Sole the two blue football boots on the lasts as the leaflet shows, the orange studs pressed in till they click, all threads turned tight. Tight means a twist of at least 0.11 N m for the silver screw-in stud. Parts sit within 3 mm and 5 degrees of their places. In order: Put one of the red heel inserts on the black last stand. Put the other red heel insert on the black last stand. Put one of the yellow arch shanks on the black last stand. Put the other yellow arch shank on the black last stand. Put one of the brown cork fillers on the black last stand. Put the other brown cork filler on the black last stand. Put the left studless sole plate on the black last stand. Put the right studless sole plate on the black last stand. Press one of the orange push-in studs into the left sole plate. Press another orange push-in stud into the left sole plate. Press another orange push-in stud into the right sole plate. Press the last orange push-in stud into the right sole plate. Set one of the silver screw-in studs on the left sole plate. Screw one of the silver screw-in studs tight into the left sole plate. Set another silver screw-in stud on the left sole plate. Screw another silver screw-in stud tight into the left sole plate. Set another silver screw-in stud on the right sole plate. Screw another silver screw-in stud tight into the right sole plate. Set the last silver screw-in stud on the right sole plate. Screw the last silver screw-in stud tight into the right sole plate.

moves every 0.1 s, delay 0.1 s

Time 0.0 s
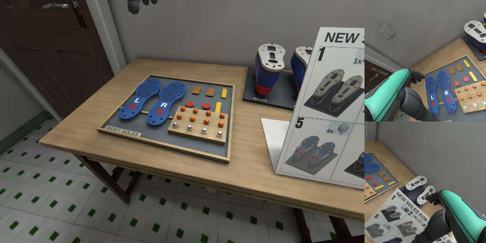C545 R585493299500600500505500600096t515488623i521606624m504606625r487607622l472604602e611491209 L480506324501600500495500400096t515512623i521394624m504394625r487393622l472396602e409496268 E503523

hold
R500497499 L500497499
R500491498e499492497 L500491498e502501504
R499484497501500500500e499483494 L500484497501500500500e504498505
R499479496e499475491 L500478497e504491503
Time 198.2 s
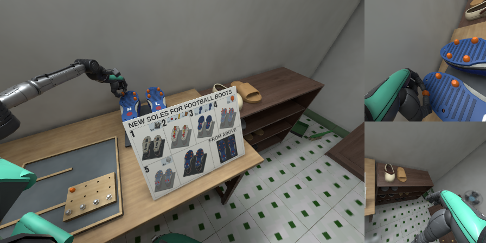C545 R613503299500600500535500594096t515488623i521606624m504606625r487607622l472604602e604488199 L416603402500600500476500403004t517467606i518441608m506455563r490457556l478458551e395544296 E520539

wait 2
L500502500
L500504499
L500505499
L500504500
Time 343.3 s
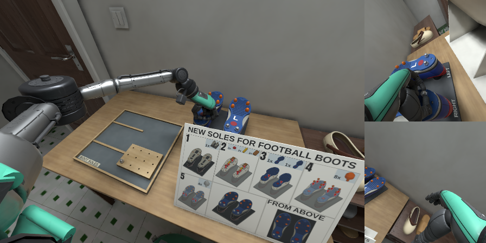C545 R613503299500600500535500594096t515488623i521606624m504606625r487607622l472604602e604489199 L517606355501600500400501506006t517468606i518439608m507456566r490459558l478460553e424547313 E520539

L499499500500462501500t500506500i499492500m500500504r500501503l500500502
L499499499500460500500t500503500i499491500m500500506r500502503e488492497
L500500499500460500500m500500506r500501506l501501505
L500500500500459500500i500499500m500500504
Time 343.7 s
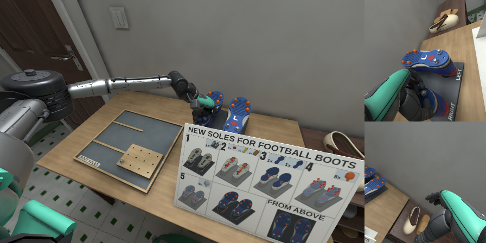C545 R613503299500600500535500594096t515488623i521606624m504606625r487607622l472604602e604488199 L516606355500600500409500459015t517474606i517432608m507457570r490460560l478460554e418543311 E520539

L500499501500455500500i500501500l500500504
L500499500500451500500i500502500r500500502l500500502
L500499500501447500500m500500501e530505508
L500500500500445501500
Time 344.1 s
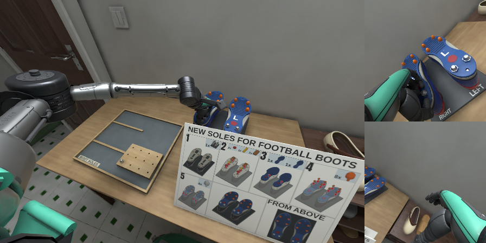C545 R613503299500600500535500594096t515488623i521606624m504606625r487607622l472604602e604488199 L516606355501600499453500412015t517474606i517431607m507457573r490460565l479461559e422544312 E520539

L501500499500444501500
L500500499500447502500t500498500i500502500e548508505
L500500499500463502500t501496500i501505500
L500499499500480501500
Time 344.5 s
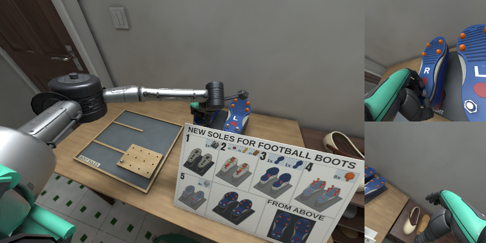C545 R613503299500600500535500594096t515488623i521606624m504606625r487607622l472604602e604489199 L516606355502600500530500405014t517473606i517432607m507457574r490460566l479461559e439548315 E520539

L499500498499491501500t500497500i500505500
Lt500498500i500505500
Lt500498500
Lt500498500i500502500
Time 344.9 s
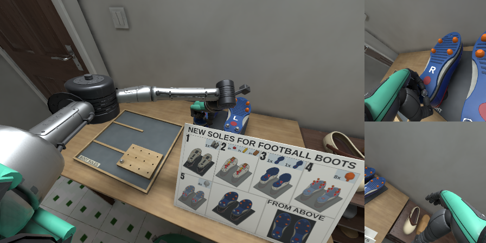C545 R613503299500600500535500594096t515488623i521606624m504606625r487607622l472604602e604489199 L516606354501600500548500412007t517469607i518438608m507457574r490460566l479461559e444549315 E520539

Lt500497500i500499500
L501500500500504500500t500497500
L500500500500523500500t500499499i500503499
L499500501500543500500t501496497i502508497m500500497r500499498l500499498e461491499
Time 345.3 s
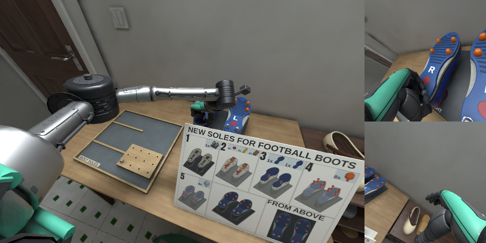C545 R613503299500600500535500594096t515488623i521606624m504606625r487607622l472604602e604489199 L516606354501600500542500409004t517466607i518438608m507457574r490460566l479461559e444549315 E520539

L499500501500553499500t501492495i502512494r500500497l501500497
L500500500500556499500t501491495m500500497l501500497e456490493
L500500499500555499500t501490495i502511495m500500497r500500497l501499497
L500500499500553499500m500500497r500500497l501500498
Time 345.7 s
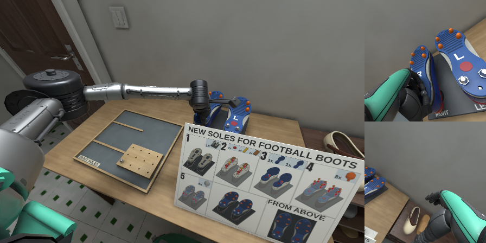C545 R613503299500600500535500594096t515488623i521606624m504606625r487607622l472604602e604488199 L516606355500600500467500406004t518467606i518440607m507457571r490460563l479461557e427545314 E520539

L500500499500548499500m500500497l500500498e482491495
L500500499500542499500m500500497r500500497l500500498
L500500499500539499500
L500500499500538499500m500500497r500499497l500499498
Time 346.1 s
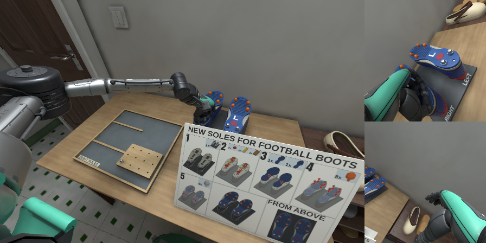C545 R613503299500600500535500594096t515488623i521606624m504606625r487607622l472604602e604488199 L516606355500600500415500448003t517466606i519440608m507456567r491460559l479460554e418541311 E520539

L501500499500538500500
L501500499500536499500
L501499499500526499500m500499498r499499499l500499499
L500499499500515499500t501493497i500508496
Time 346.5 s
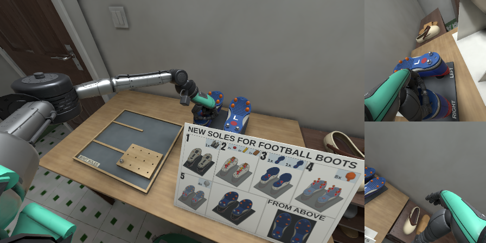C545 R613503299500600500535500594096t515488623i521606624m504606625r487607622l472604602e604488199 L517606355501600500400501498003t517467606i519441608m507456565r491459557l479460552e422545312 E520539

Lt500498499i500502499m500500501r500499500
Lt500501500i500499500r501501501l500501501
Lt500502500m500501501
L500500500501497501500t500502500i500498500
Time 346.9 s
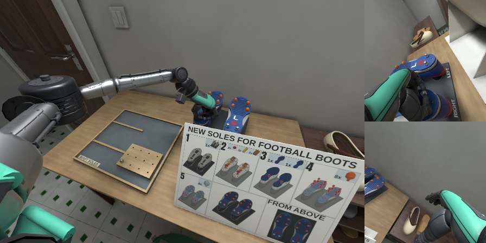C545 R613503299500600500535500594096t515488623i521606624m504606625r487607622l472604602e604488199 L517606355501600500400501506005t517468606i518439608m507456565r491459557l478459552e424547313 E520539

L500500500500483501500t500503500i500498500
L499500500500468501500t500506500i500493500m500500502r500500501l501500501
L499500500500461500500i499492500m500500506r499501502l501501502
L499500499500461500500t500503500i498492500m500500506r499499505l500501505
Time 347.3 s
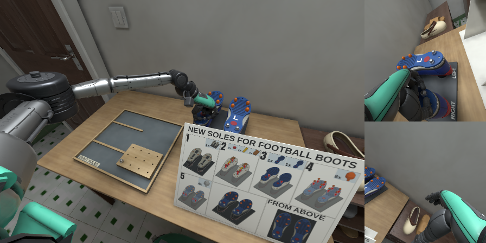C545 R613503299500600500535500594096t515488623i521606624m504606625r487607622l472604602e604488199 L516606355500600500403500475011t517472606i519436608m507457566r491460558l479460553e420545312 E520539

L500500499500461500500m500500506r499500504e497497499
L500500500500458500500i499497500m500500504r500500503
L500500500500455500500i499500500r500500502l500500502
L500500500501451500500i500501500r500500502
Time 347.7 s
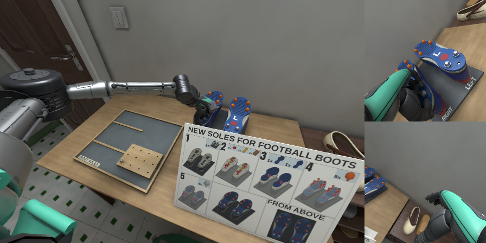C545 R613503299500600500535500594096t515488623i521606624m504606625r487607622l472604602e604488199 L516606355501600499434500425016t517474606i517430607m507457573r490460563l478461558e419543311 E520539

L500500500500448501500r500500502l501500502e532504509
L500500500500445501500i500502500m500500501r500500502
L500500500500444501500
L500500498500450501500t500497500i500503500e545508504
